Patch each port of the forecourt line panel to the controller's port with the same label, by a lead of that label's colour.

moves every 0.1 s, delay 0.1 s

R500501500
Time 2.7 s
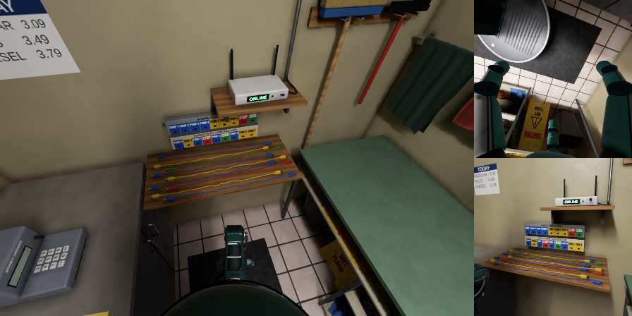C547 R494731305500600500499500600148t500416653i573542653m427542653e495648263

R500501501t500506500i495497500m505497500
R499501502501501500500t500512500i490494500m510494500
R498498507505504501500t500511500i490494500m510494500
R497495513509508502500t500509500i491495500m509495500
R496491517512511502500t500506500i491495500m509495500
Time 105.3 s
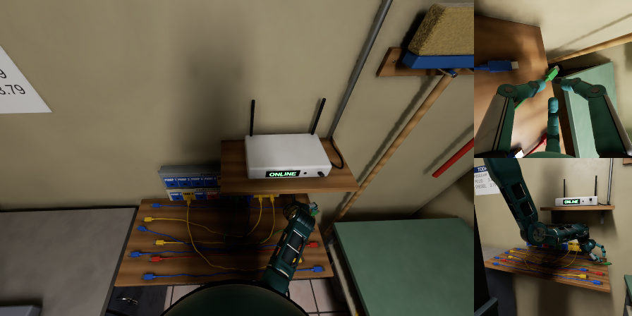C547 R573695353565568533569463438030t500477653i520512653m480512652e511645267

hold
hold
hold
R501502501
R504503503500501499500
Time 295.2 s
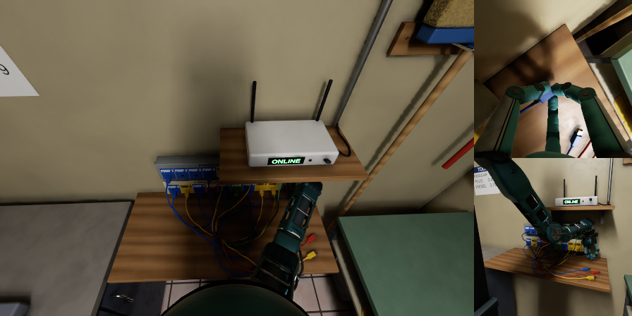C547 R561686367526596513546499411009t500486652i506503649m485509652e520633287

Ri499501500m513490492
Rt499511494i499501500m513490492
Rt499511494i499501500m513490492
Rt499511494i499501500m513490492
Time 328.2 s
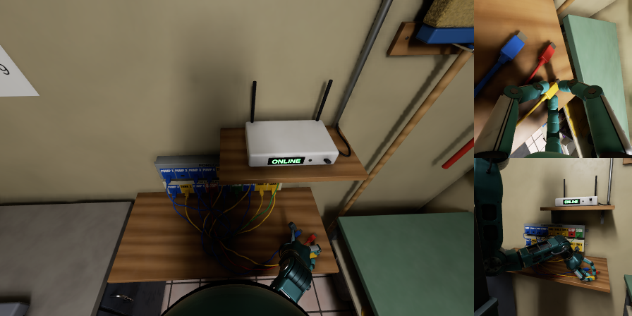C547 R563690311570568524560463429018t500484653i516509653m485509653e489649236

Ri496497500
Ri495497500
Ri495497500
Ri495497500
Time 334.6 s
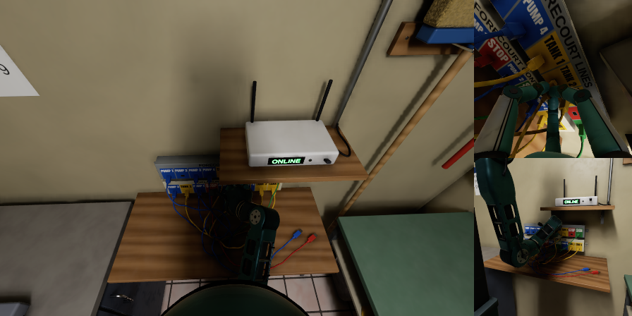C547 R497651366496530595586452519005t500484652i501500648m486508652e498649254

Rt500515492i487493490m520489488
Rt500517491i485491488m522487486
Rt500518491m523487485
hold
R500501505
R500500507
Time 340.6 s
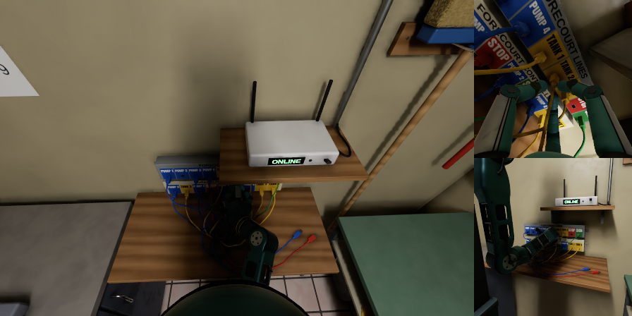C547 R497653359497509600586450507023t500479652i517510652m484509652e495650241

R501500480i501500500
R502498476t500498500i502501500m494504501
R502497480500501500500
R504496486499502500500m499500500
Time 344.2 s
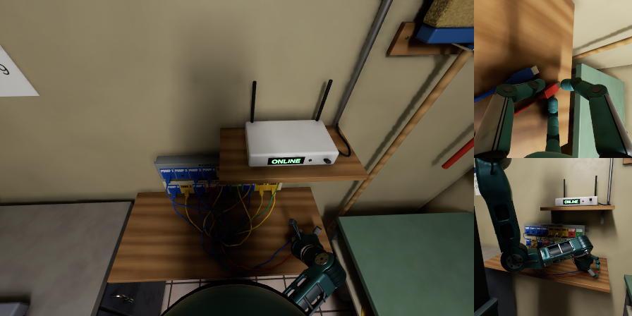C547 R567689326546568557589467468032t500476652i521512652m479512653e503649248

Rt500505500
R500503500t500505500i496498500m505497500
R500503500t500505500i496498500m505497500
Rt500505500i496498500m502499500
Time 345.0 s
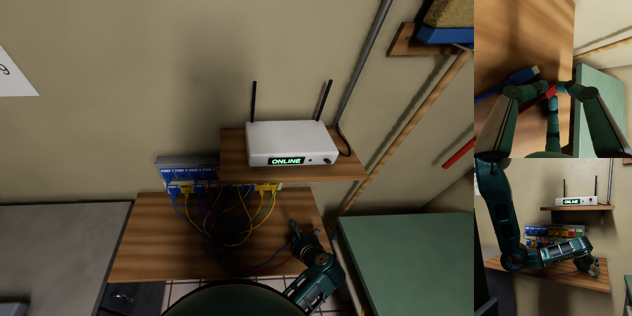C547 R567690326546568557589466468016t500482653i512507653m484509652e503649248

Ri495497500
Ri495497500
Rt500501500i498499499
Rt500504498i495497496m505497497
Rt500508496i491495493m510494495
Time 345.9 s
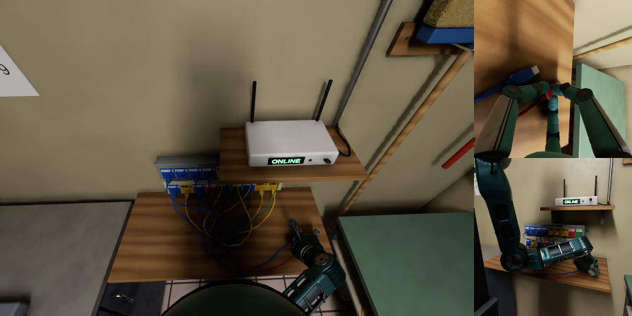C547 R567690326546568557589466468009t500484652i505503651m485508652e503649248

R500494501t500508496i493496496
R500489501
R500485501t500505498i501501501m508495496
R500485500i502502502m508494496
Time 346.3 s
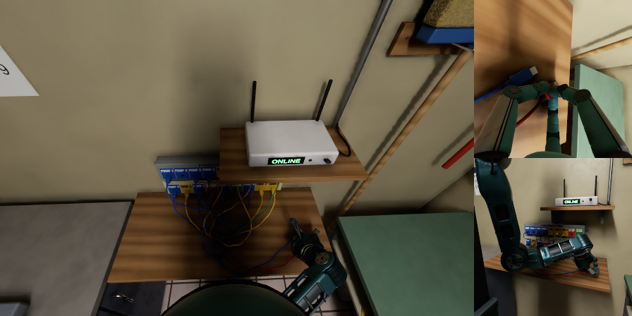C547 R567687326546568557589467468006t500484652i501501649m486508652e503649248

R500488500m508494495
R501492500t500506497m508494495
Rm508494496
Ri500500499m507494496
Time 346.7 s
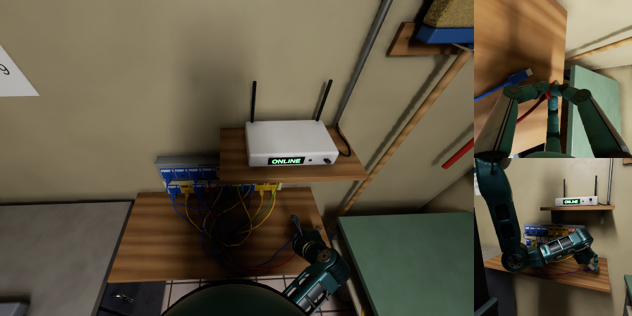C547 R567682326546568557589467468007t500484652i503502651m486508651e503649249

R500501500m507494496
Rm508493496
R500500500t500507496i498500499m509492494
R499497499500499500500t500507497i494497497m509493495
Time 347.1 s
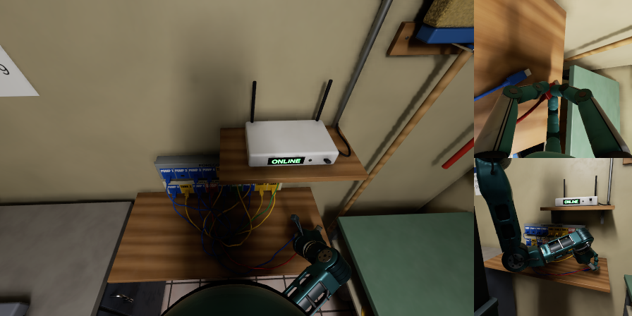C547 R567682326546568557589467468008t500484652i503502650m486508652e503649249

R499491498501497499500m510492495
R496477497503493497500t500509496i493496495m512491493
R492463497506489495500t499511495i491495494m514489491
R486455501508487494500t499512494i491495493m515489490
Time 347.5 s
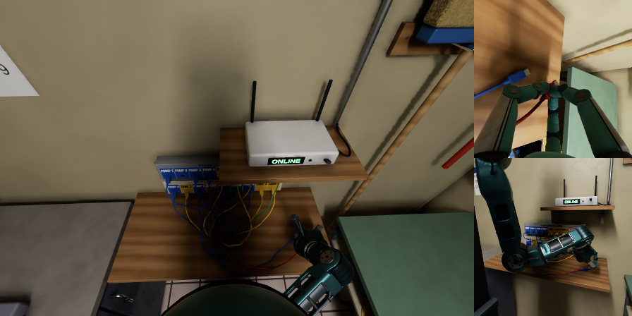C547 R566677325545566560589466471006t500484652i501501649m486508652e503649249

R480455507510486494500t499514493i489494492m518487488
R475456515510485495500t499516491i488493490m520486486
R471459521510484495500t499517490i486492489m522485484
R467464526510484495500t499517490m522485484
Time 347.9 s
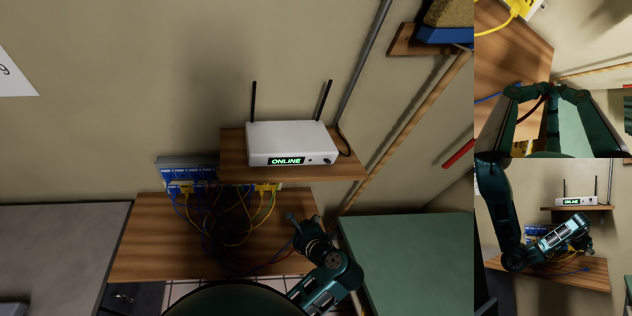C547 R558658328536554576591461484004t500485651i500500648m486508651e504649249

R464471529510484496500t499517491i487493490m522484484
R461478531508484497500t499514493i490495493m519486487
R460486532507483498500t499512494i492496495m516487489
R461498531505482499500i494497496m515488490
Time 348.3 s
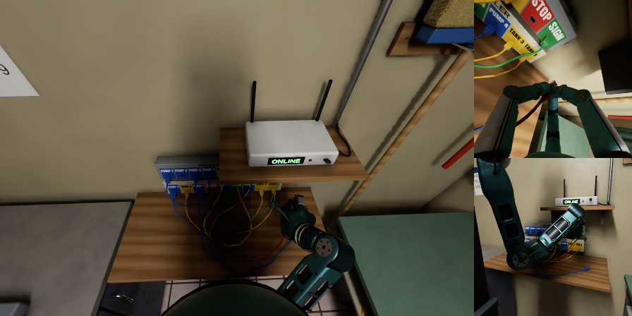C547 R543644340521542588590456499004t500485651i500500648m486508651e505649252

R463508530503482500500t499513493i491495494m517486488
R468517530501483500500t499515492i489494492m520485486
R474522529500485500500t499517491i487493491m522484484
R484519522500490500500t499517491m522483484
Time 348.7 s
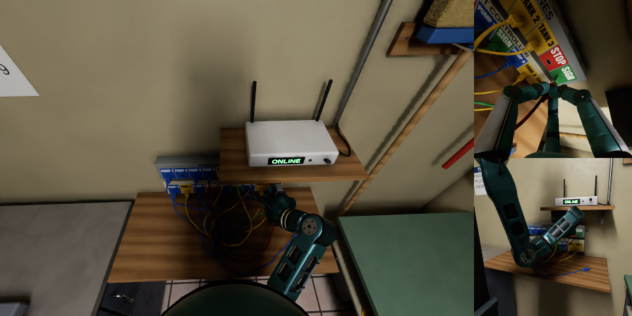C547 R528646353499537593587455519004t500485651i500500648m486508651e507648257

R492512513499495499500t499517491i487494491m522483484
R498505505t499515492i491495493m519485486
Rt500511495i491495494m516491491
hold
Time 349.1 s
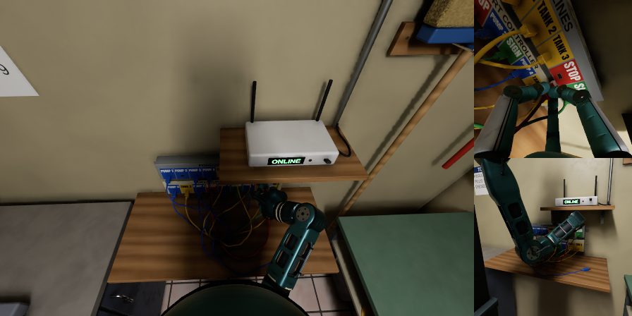C547 R523651360490538592584454528004t500485651i500500648m486508651e508647261

R500501500
Rt500512494
R500501501
R500501503
R500500506
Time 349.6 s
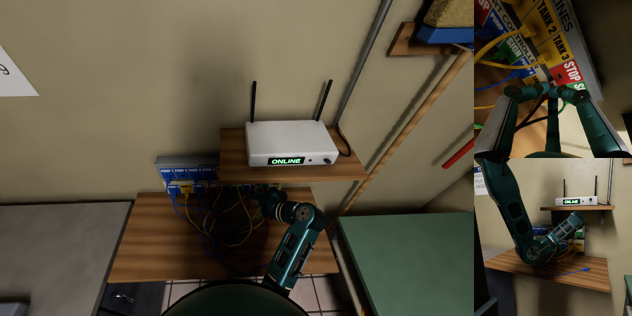C547 R523651360490538592585454528005t500485652i500500648m486508652e508647262

R500499511500500501500
R500499514
R500500514
R499500511
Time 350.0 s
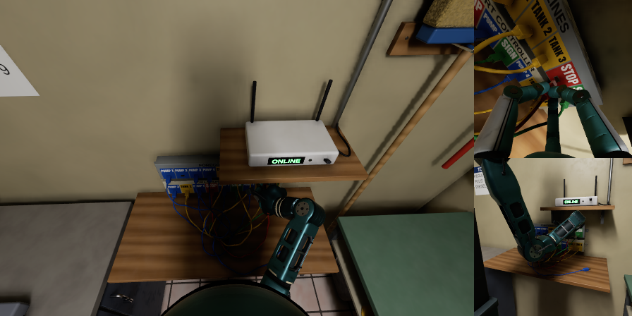C547 R523650364490538592585455528005t500485652i500500648m486508652e510646265

R499501508
R500501505
R500501504t500513494i490494493m517490490
Rt500515493i488493491m520489488
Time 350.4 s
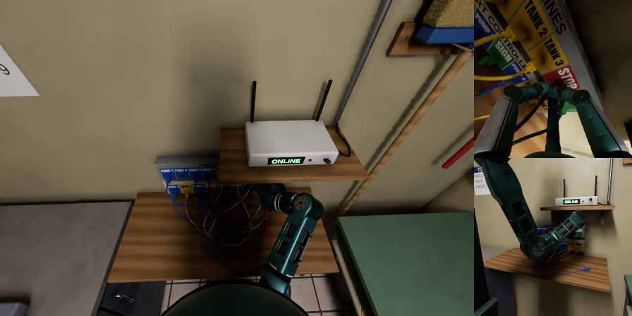C547 R523650367490538592585455528005t500485652i499500648m486508652e510645267

Rt500517491i486492489m522487486
Rt500518491i485491488m523487485
hold
R500502505t500517491i486492489m521488486
R500502507
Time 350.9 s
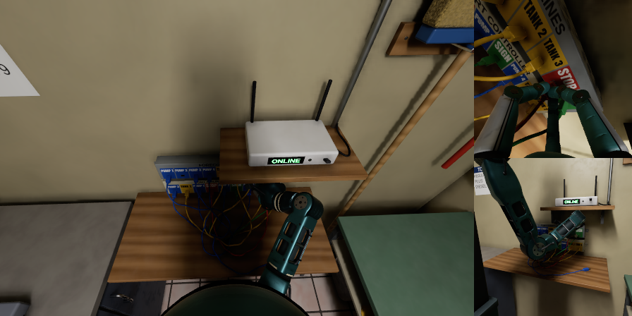C547 R523650367490538592585455528005t500485652i499499648m486508652e511645268

R500502508t500516492i487493490m521488487
R500502509
R500502509t500515492m520488488
R500502509i488493491
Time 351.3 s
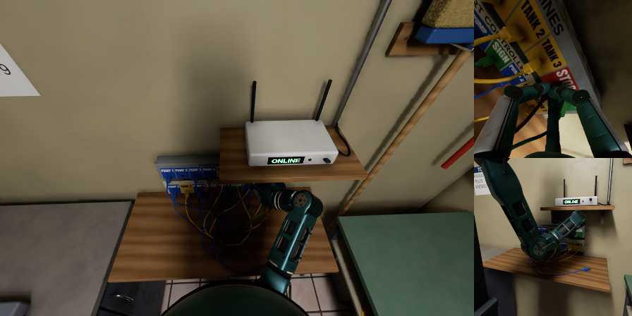C547 R523649369490538592585455528005t500485652i499499648m486508651e511645269

hold
Rm520489488
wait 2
R500503504t500513494i492495494m517490490
R500503500t500505497i503502500m509495495
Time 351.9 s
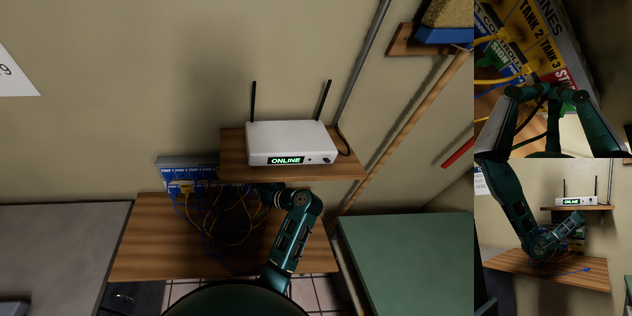C547 R523649370490538592585455528005t500485652i498499647m486508651e511644270

R500503499t500497500i515509504m499501500
R500503498501500500500t500494501i520511505m495503501
R500506493506501500500t500494501i517510505m495503501
R501509487511503500500t500495501i509505502m495503501
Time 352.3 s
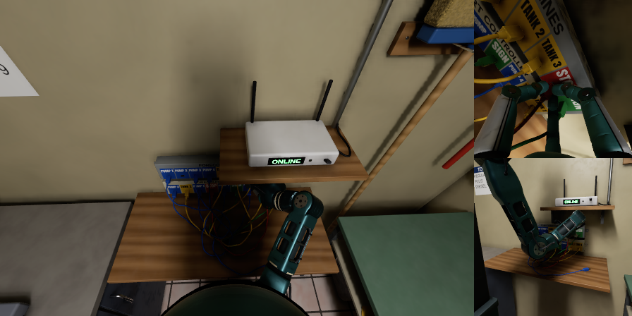C547 R523650368490538592585455528015t500482652i510506650m484509652e511645267

R501511484514504501500t500499500
R502511484515504501500t500504500i497498500m501499501
R501510487515503501500t500506500m504498500
R501508491514503500500t500505500i496497500m504497500
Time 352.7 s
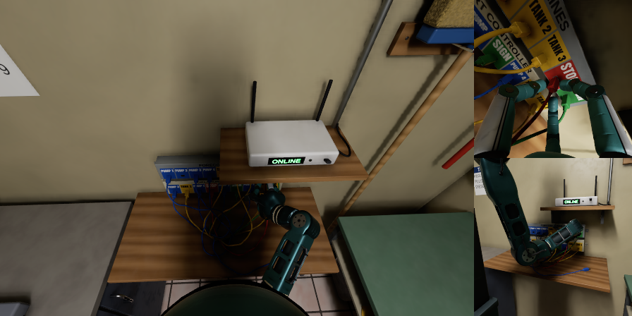C547 R523653363494521598586452516026t500479653i518510652m481511653e505648257

R501504496509502500500t500505500i495497500m505497500
Rt500505500m504498500
Rt500505500i495497500m504497500
Rt500505500i495497500m505497500
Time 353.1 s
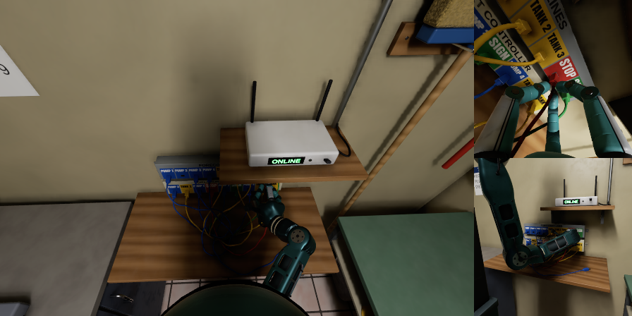C547 R524654360497508600586450507012t500486653i512507653m488507653e502649252

Rt500505500i495497500
Rt500506500i495497500m505497500
Rt500506499i494496499m505497500
Rt500502499i493496499m505497500
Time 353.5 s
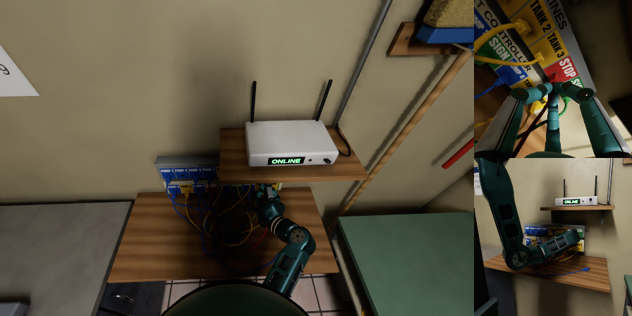C547 R524654360497508600586450507003t500490654i509505654m492504653e502649252

R500502502i497498498m506497499
Rt500508496i491495495m507496496
Rt500516492i482490488m516491489
Rt500523487i473485480m524486481
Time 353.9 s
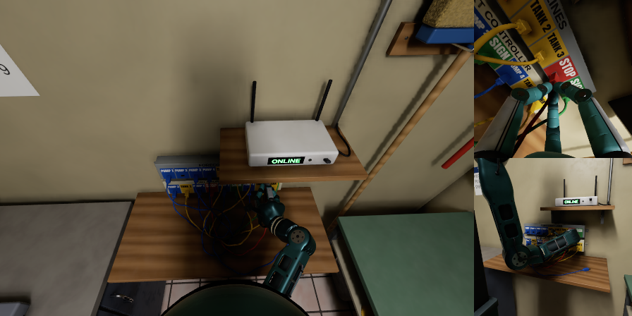C547 R524654360497508600586450507002t500490654i509505655m494504654e502649252

Rt500524486i471483478m526485479
hold
Ri472484478
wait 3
R499500503
R499499504
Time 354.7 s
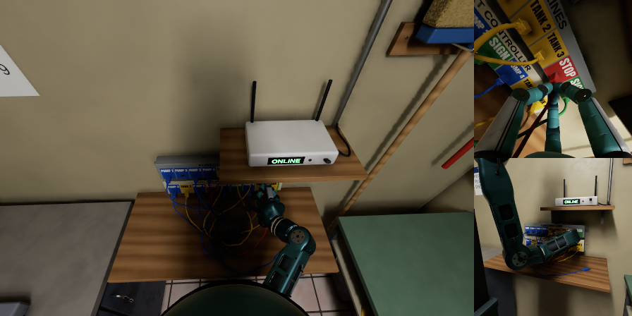C547 R524654360497508600586450507000t500491654i508505654m494503654e502649252

R499499507
R499500510
R499500514t500521488i475485482m523487483
R500501517t500517491i480488486m518490487
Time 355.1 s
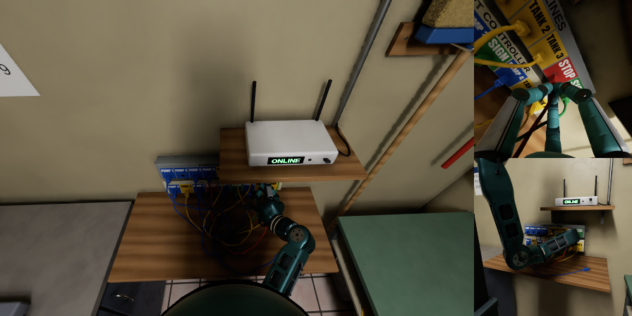C547 R523653362497508600587450507000t500491654i508505654m494503653e502649253

R501501519t500513494i485491491m513493492
R501502520t500510496i489494494m509495495
R500501517
R500501517500501500500
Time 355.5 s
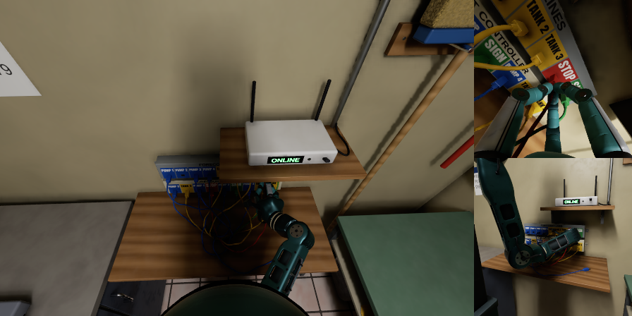C547 R523653364496508600587451507001t500491654i508505654m494503653e503649256

hold
hold
R500501509
R501501503t500510496
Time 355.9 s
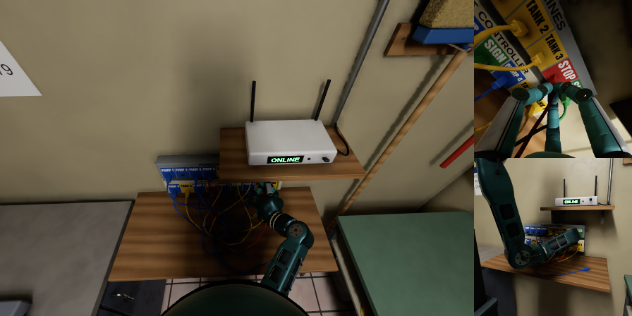C546 R523653365497509600587451507001t500491654i508505654m494504654e503649256

R500502501t500505497i494496496m504498496
R500501499t500495498i503502498m495503498
R500501497t500489499i510506499m488507499
R500501495t500488499i511506499m487507500
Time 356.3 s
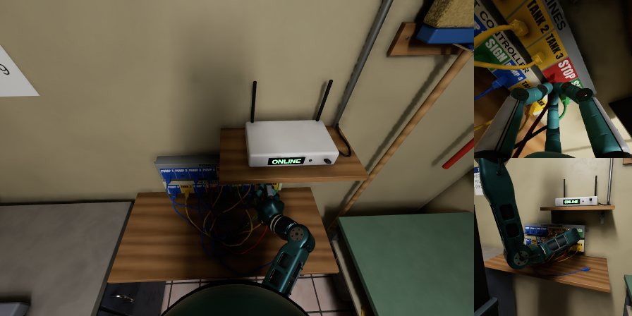C547 R524653361497508600587450506002t500490653i509505653m493504652e502649252

R500501491t500492500m488507501
R501501487t500497500i503502500m492505500
R501500481m494503500
R501498476t500498500i502501500m494503500
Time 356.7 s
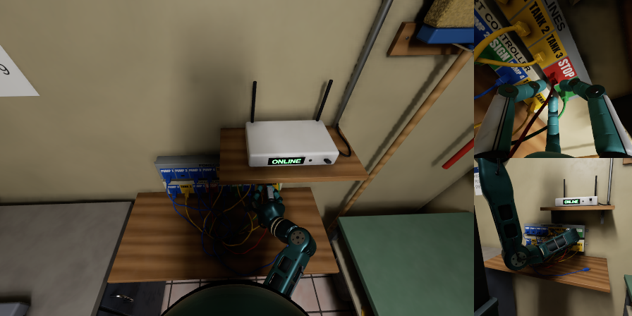C547 R524653358497508600587450507027t500478652i519511652m481511652e501649250

R501497480
R501496485499502500500t500499500m499500501
R502493482496506500500m503498500
R503492475493511500500m504498500
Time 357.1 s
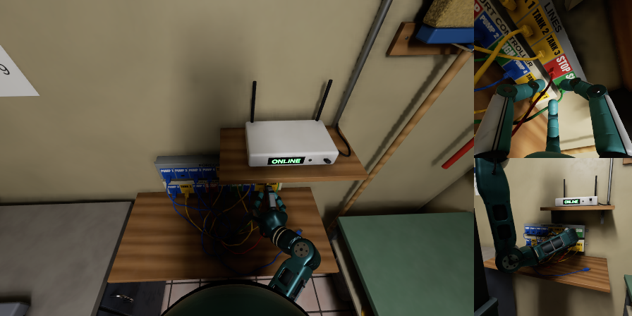C547 R524651350498509600587451506033t500476652i520512652m476514652e497650245

R504495472492514501500
R504500473491515501500
R506504476490516502500
R507507480489516502500
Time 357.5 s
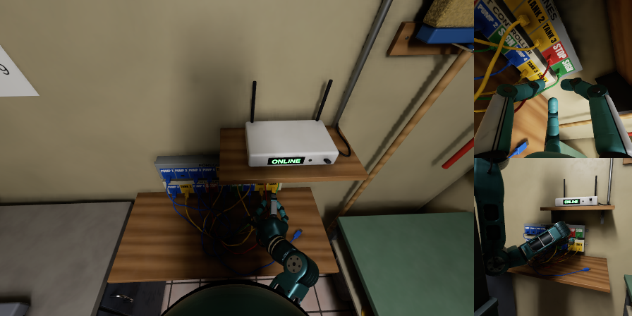C547 R526649339516520597587452496031t500476652i520512652m479512652e490649237

R507510483489516503500
R507512484489516504500
R507514486489516505500
R508515487489516505500
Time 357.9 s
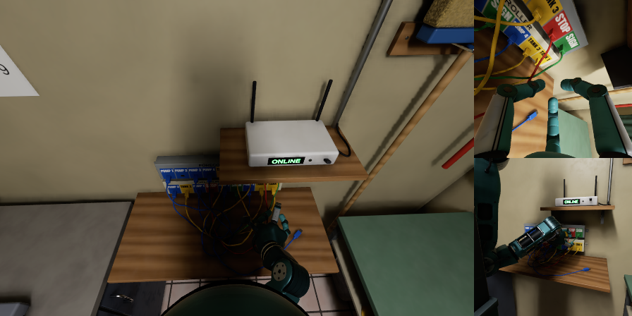C547 R529653331535536586587454484031t500476652i520512652m479512652e485648231

R508516489490516505500
R508517491491516506500
R508517493491516507500
R508518494491515507500
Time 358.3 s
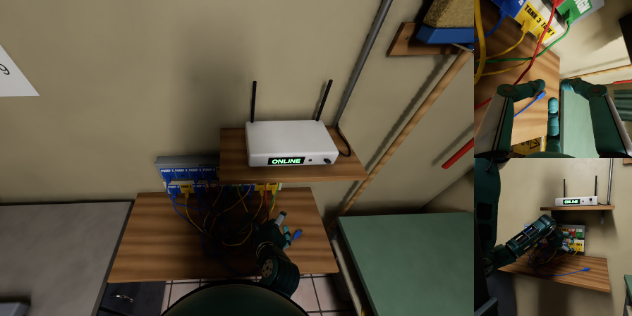C547 R533659326550550570585457470031t500476652i520512652m479512652e486648229

R508520495492515508500
R509522496492516508500
R510524497493516507500
R510524499494514507500
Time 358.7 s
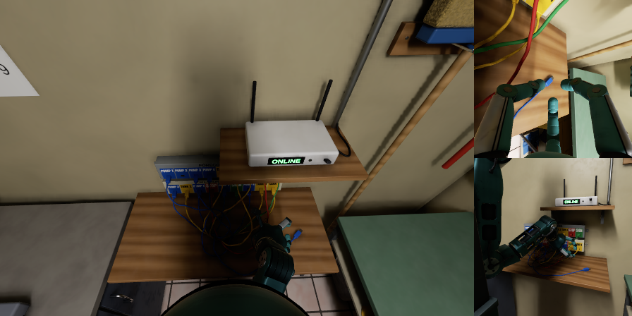C547 R537667323557564552582462456031t500476652i520512652m479512652e489649231

R509519500496510505500
R506512501498505502500
hold
R501503500
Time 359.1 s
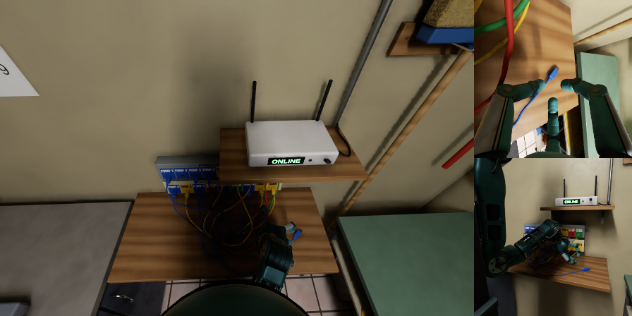C547 R540675323559570539577465447031t500476652i520512652m479512652e491649235

R500501500
hold
R500501501
R503502501
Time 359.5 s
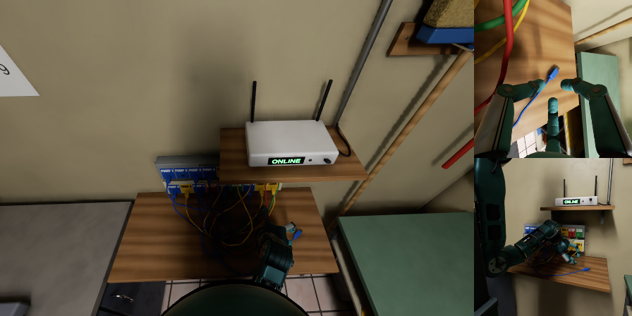C547 R540675323560570539577465447031t500476652i520512652m479512652e491649235

R506503503
R515505506500499501500
R523509510500498501500
R527514512500498500500
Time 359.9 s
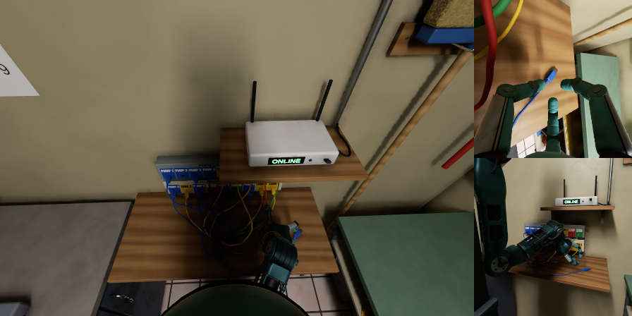C547 R545677325559571539577465447031t500476652i520512652m479512652e492650237

R524518512500498500500
R517522510
R510523507
R504521503
